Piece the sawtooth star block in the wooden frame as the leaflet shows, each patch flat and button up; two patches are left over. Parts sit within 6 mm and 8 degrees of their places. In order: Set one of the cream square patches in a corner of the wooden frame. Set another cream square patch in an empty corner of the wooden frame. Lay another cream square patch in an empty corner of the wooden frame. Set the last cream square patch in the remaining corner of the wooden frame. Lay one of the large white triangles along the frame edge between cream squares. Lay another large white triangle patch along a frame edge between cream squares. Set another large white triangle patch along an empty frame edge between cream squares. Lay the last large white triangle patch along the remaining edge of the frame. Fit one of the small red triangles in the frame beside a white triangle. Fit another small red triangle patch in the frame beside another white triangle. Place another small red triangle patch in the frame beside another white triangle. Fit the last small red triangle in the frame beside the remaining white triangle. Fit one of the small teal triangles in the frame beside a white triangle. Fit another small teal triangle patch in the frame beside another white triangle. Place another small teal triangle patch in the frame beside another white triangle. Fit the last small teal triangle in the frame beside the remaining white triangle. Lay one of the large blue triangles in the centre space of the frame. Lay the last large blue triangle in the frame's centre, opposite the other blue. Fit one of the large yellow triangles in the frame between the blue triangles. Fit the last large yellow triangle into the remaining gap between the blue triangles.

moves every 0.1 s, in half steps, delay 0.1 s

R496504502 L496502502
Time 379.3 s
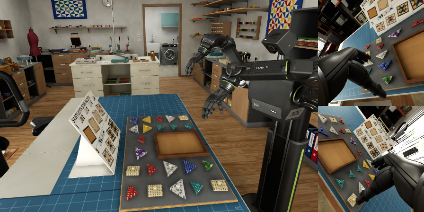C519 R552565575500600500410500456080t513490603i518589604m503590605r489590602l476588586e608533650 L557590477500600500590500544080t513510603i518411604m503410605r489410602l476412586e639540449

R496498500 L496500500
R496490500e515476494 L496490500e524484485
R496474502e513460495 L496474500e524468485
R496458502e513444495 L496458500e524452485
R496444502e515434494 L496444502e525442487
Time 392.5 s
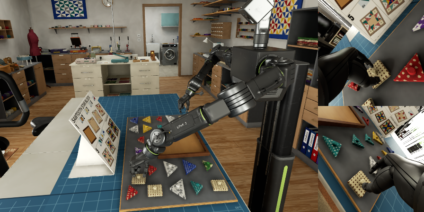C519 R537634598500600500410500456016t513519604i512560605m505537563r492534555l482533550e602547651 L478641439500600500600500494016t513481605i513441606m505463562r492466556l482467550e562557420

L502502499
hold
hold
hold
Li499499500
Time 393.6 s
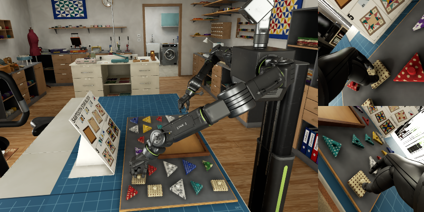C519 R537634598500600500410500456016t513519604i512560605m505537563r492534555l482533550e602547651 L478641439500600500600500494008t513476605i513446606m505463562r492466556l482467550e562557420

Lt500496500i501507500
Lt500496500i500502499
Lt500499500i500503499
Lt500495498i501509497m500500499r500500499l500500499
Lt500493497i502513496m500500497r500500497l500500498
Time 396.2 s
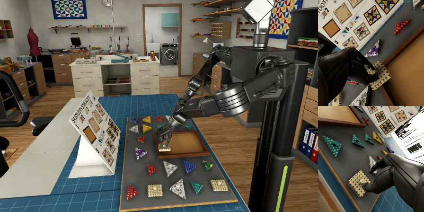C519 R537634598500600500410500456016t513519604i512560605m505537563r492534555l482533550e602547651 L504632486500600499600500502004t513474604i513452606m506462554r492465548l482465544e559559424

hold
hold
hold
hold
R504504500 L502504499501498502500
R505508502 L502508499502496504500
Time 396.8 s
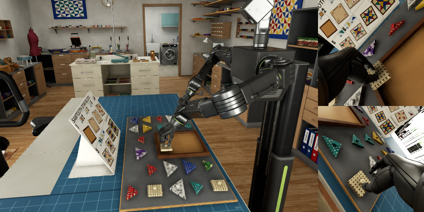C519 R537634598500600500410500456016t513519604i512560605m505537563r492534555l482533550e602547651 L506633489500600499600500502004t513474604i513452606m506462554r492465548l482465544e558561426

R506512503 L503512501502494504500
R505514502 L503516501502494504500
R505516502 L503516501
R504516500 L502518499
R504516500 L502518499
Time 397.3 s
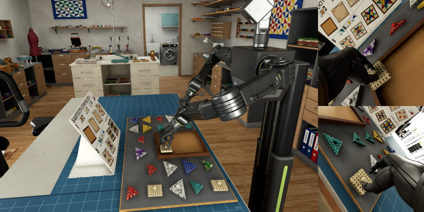C519 R538636599500600500410500455016t513519604i512560605m505537563r492534555l482533550e601548651 L506636489498600500600502506004t513474604i513452606m506462554r492465548l482465544e558563426

R504516498 L502518499
R504516498 L501516497
R503516496 L500516496
R503516496 L500516496
R503516496
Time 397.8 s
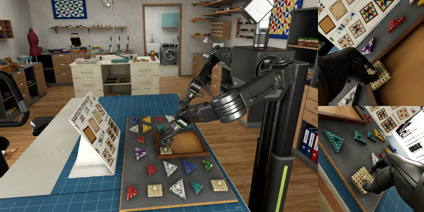C519 R538639599500600500410500456016t513519604i512560605m505537563r492534555l482533550e600548651 L505639489498600500600502506004t513474604i513452606m506462554r492465548l482465544e559565427

R502516499
R502516499
R504516498
R503518496
R503518496
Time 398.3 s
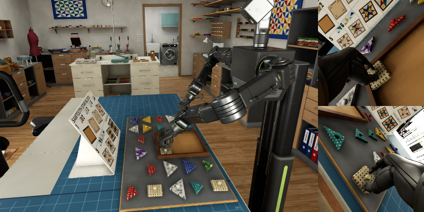C519 R538641600500600500410500455016t513519604i512560605m505537563r492534555l482533550e598549651 L505640489498600500600502506004t513474604i513452606m506462554r492465548l482465544e559566427

R504502498
hold
hold
hold
Ri500500501
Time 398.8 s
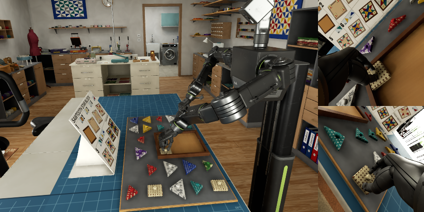C519 R538641599500600500410500455016t513519604i512560605m505537563r492534555l482533550e598549651 L505640489498600500600502506004t512474604i513452605m506462554r492465548l482465544e559566427

Rt500502501i500498501
R501504497t500504500i500495500
Rt500505500i500493500
R501504497t500506500i501493500
R501504497i501493500
Rt500504500i501492500
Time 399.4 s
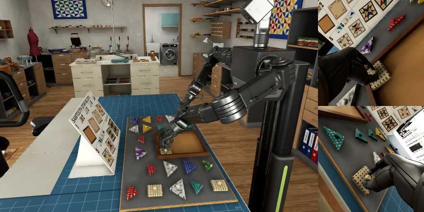C519 R538641599499600500410500456008t513525605i513555606m505537563r492534555l482533550e598549651 L505640489498600500600502506004t512474604i513452605m506462554r492465548l482465544e559566427

Rt500505500i501492500
Rt500505500
Rt500502499i501494498
Rt500506497i501490496m500500498r500500499l500500499 L502502499
Rt501508497i502488496m500500497r500500497l500500498
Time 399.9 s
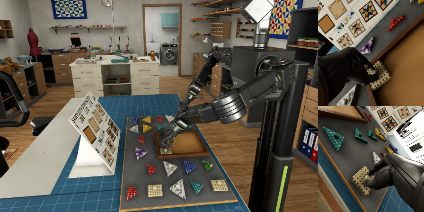C519 R538641599499600500410499456004t513527605i513549606m505537562r492534555l482533550e598549651 L505640489498600500600502506004t512474604i513452605m506462554r492465548l482465544e559566427

hold
Ri502490497m500500497l501500498
R504500498t500508498m500500497r500500498l501500498 Lt501493499i501506498
R504478498r500500498 L502500499t500498500i500502500
R503454496t500507498i501492497m500500497r500500498l500500498 Lt500501500i500499500
R498442488t500505499i500494498r500501498l500500498 L502498499t500501500i500499500
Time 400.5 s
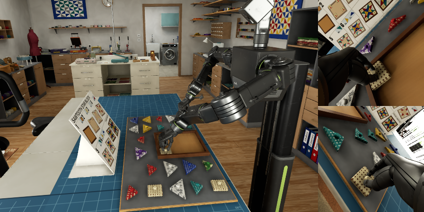C519 R538640599500600500410500456003t513526605i514548606m505537558r492534552l483533547e598549651 L505640489498600500600502506005t512474605i513452606m506462554r492465548l482465544e559566427

R491446473m500500499l500501499 L504496498t500502499i500498499
R478460448500502500500 L504484498t500502500i500498500
R463474425m500500501r500501500 L502474495t500506500i499493500m500500501r500500501l500500501
R454484407500504500500 L499466485500504500500t500511500i499487500m500502503r500500503l500501503
R447490399 L497464468500508500500i499487500m500501503r500501503
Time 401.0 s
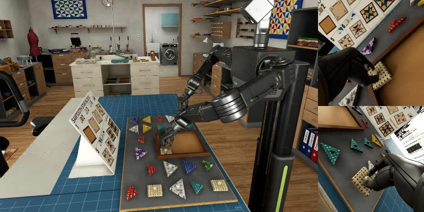C519 R534631593500600500410500456004t512526605i513548606m505537556r492535550l482534546e598548651 L506637489498600500600502506010t512478604i513448606m506462554r492465548l482465544e559564426

R448492396501504502500 L492470437500518500500t500505500m500502504r500502503l501502504
R448494396501506502500 L488478407500526500500i500496500m500500505r500502503
R450494395 L486486386500532500500
R447496394499506503500 L482492374499534498500m500499503r500500502l500500502
R447498394 L483494371499534498500
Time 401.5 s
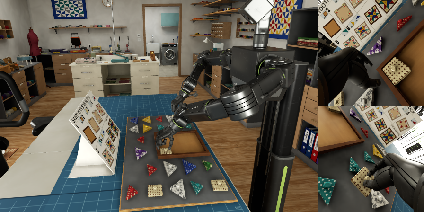C519 R523629571500600500409500459004t512526605i513548606m505537557r492535550l482534546e573558642 L503632474498600500600501491024t512486604i512435606m506464561r492467553l482467549e568557414

R447502397499506503500 L482496370502534499500r500500501
R447502397 L481498372502536499500r500500501
R448504396501504502500 L481502372500536500500r500500501
R448506396501504502500t501507498i501492497 L478508372500536500500
R449508398500504500500t501508498 L477516370499534503500
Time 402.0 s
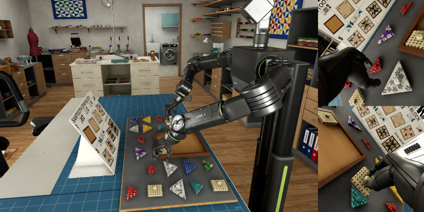C519 R512629550499600501407499462004t512526605i513548606m505537557r492535550l482534546e555566627 L500632448501600500594499466024t512486604i512435606m506463562r492467555l482467550e576549406

R448512401498506501500t501509498i502491497m500500499l500500499 L477520372499532503500
R451514406m500500498r499500499 L479524382499532503500
R463520425499504503500 L487526410501528502500
R475522448r500501498l500500499 L495526437502520504500
R486518473 L499520467
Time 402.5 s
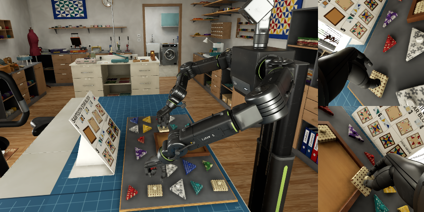C519 R502632532499600501406499465003t512526605i514548606m506537555r491535549l482534545e544571611 L495636425501600500585499448024t512486604i512435606m506463562r492467555l482467550e579559405

L500510487501506502500
L501504497
hold
R503502501500500500500
hold
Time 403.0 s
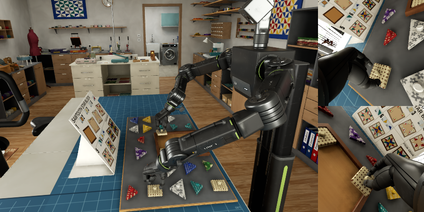C519 R501633529498600500406499465003t512526605i514548606m506537555r492536548l482534544e544572609 L495638422500600501583501445024t512486604i512435606m506463562r492467555l482467550e579561406

R503502501 Lt500497500i500504500
R503506501500506500500 L502506504t500495500i500506500
R504510503502514499500 L502510504i500506500
R505512502501516497500 L502514504t500495500i500506500
R505514502501514497500 L502514504497500499500t500496500i500506500
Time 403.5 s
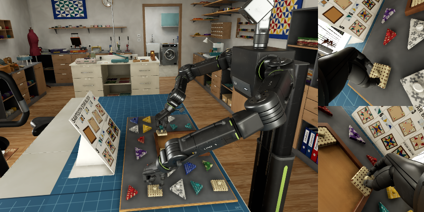C519 R501634529499600501405499469003t512526605i514548606m506537555r492536548l482534544e544573608 L495639422500600500583500445017t512482604i512441606m506463562r492467555l482467550e579562406

R503514501 L501514502t500496500i500507500
R503516501500504500500 L501514502t500496500i500507500
R504516503 Lt500495500i501507500
R504516503 L503506501i501507500
R501514502 Lt500495500i501507500
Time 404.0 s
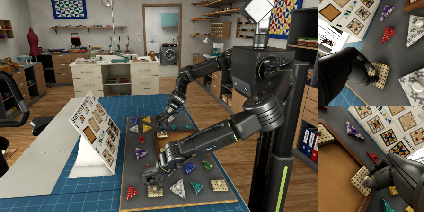C519 R501637529500600501403500474003t512526605i514548606m506537555r492536548l482534544e544575607 L495641422500600499583499445006t512476605i513450606m506463562r492467555l482467550e578563407

R501514502 Lt500499500i500503499
R499514503 Lt500495498i501507497
R499514503 L503504501t501492498i502510496m500500497r500500498l500500498
Ll501500498
Lt501492498i502510497r500500497
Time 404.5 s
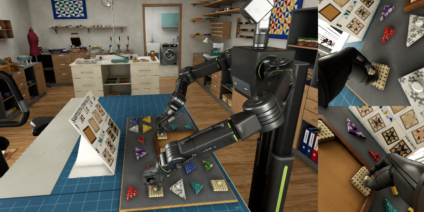C519 R501639530500600501403500474003t512526605i514548606m506537555r492536548l482534544e544576606 L495641422500600499583500445004t512474604i513452606m506463561r492467554l482467549e578563407

Lm500500497l501500498
Lr500500498l500500498
Lm500500497r500500498l500500498
hold
Rt500506498i500493498 L503498501m500500498r500499498l500500498
Rt500502499i500498499 L503476501
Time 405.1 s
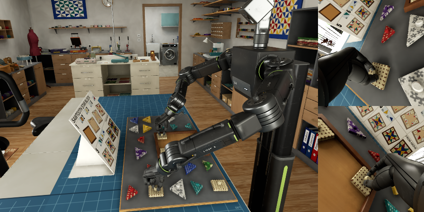C519 R501640530500600501403500474003t512526605i514548606m506537555r492536548l482534544e544576606 L495641422500600499583500445004t513474605i514453606m506463556r492467550l482467546e578563407

R501500502t500499500i500501500 L502450504
R502498504t500499500i500502500 L507438517
R502496504t500498500i500502500 L516442535m500500499r499499499l500499499
R504486503t500498500i500502500 L531458568
R501474502t501495500i500507500m500500501r500499501l500500501 L544472597500498500500
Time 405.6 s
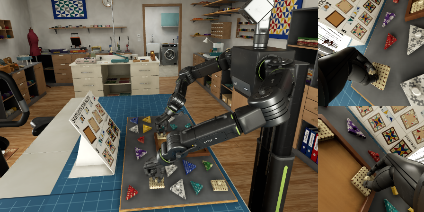C519 R501639530500600501403500474007t512524605i514551606m506537555r492536548l482534544e544576607 L497631426500600499583499445004t512475605i514453606m506463554r492465548l482466544e581556404

R491466509t501491500i500512500m500500504r500499504l500499503 L551484620
R474466520t500490500i499513500 L557490631
R446472539t500494500m500500505l500500503 L559492636
R421480557m500500504r500500502l500500502 L560494638
R403488569498498501500 L560494638
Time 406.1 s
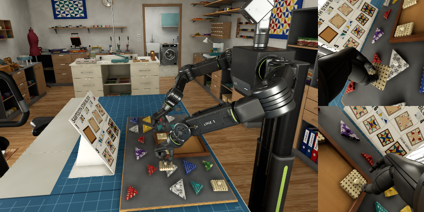C519 R496633533500600501403500474023t512514605i513564606m506537560r492535552l482534547e544573608 L506629448500600499584499445004t512475605i514453606m506463554r491465548l482466544e582550403

R395492575r500500502l500500501 L559496639
R391502577m500500501l500500501 L558498637
R392510579 L557498635503498501500
R393520576499498503500r500499502l501499501 L557500635
R400524572 L558500634
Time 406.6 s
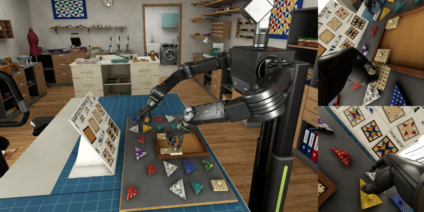C519 R472633549500600500404500472024t512514605i513565606m506537562r492535554l482533549e543569610 L518628478500600499584499446004t512475605i514453606m506463554r491465548l482466544e575556408

R419526558 L558502634501498502500
R443526543 L558502634
R469520523 L559504636
L559506636
L561506635
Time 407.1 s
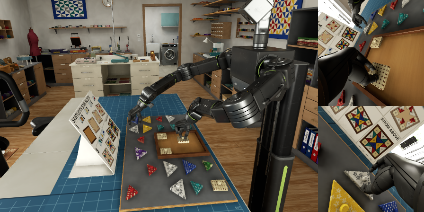C519 R461638557500600500404500472024t513514605i513565606m506537562r492534556l482533550e541570606 L528629502500600499584499446004t512475605i514453606m506463554r491465548l482466544e566564417

L560508633
L557510628
L554514621
L544520597
L533524568502498499500
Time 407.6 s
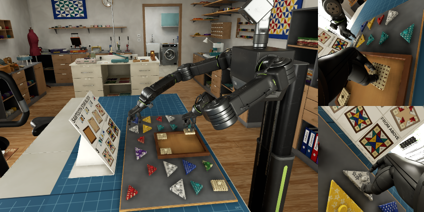C519 R460638557499600500404499472024t513514605i513565606m506537562r492534556l482533550e541571605 L539631528500600499584499446004t512475605i514453606m506463554r491465548l482466544e556576438

L520518539
L511512517
L505506504501500502500
hold
hold
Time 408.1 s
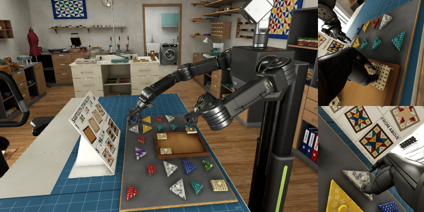C519 R460638557499600500404499472024t513514605i513565606m506537562r492534556l482533550e541571605 L541633535500600500585500447004t512475605i514453606m506463554r491465548l482466544e555581447

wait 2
L503504496500498500500
L502510495499496503500
L502514495
L500516496
L500516496
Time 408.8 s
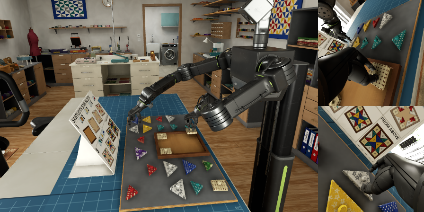C519 R460638557499600500404499472024t513514605i513565606m506537562r492534556l482533550e541571605 L541634535499600499586500448004t512475605i514453606m506463554r491465548l482466544e555582447

L501516497
L501516497
L502516499
L504516500
L505516502
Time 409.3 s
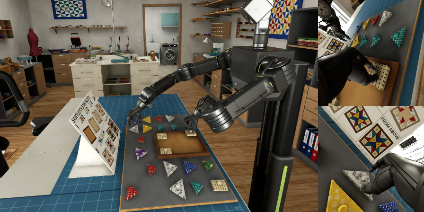C519 R460638557499600500404499472024t513514605i513565606m506537562r492534556l482533550e541571605 L541637534499600499586501449004t512475605i514453606m506463554r491465548l482466544e556583447

L505514502
hold
hold
hold
hold
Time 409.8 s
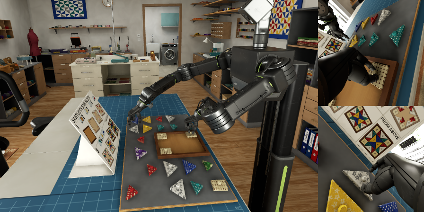C519 R460638557499600500404499472024t513514605i513565606m506537562r492534556l482533550e541571605 L541639535499600499586501449004t512475605i514453606m506463554r491465548l482466544e557585448

Lt501494499i501507498
Lt500498500i500502500
L502498499t500501500i500499500
Lt500501500i500499500
L502494499t500502499i500498499
L502484499t500502500i500498500
L504474495t500506500i499492500m500500502r500500501l500500501
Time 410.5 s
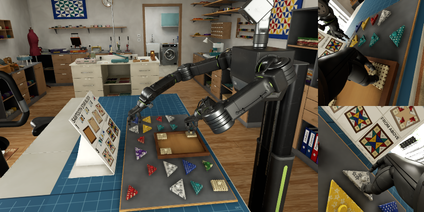C519 R460638557499600500404499472024t513514605i513565606m506537562r492534556l482533550e541571605 L542639535499600499586501449007t512477604i514451606m506463554r491465548l482466544e557585448

L504466482500502500500t500511500i499487500m500500504r500500503
L507466462500506500500i499486499r500501503l500501504
L511472426500514500500t500506500i499491499m499500505r500500502
L515482395500520500500t500501500m499500504r500502503
L519488373500524500500m500500504
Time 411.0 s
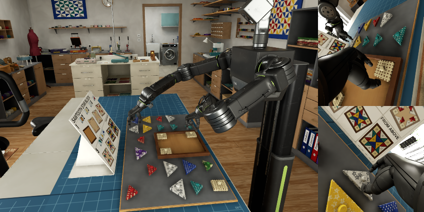C519 R460638557499600500404499472024t513514605i513565606m506537562r492534556l482533550e541571605 L543632526498600499583501444025t512487605i513436605m505463560r491466552l482467548e558579437

L522492365500528500500m500500502r500501503l501500501
L523492362499528498500l501500501
L523496362499528498500l500500501
L523496362499528498500r500499501l500500502
L522498360501528497500
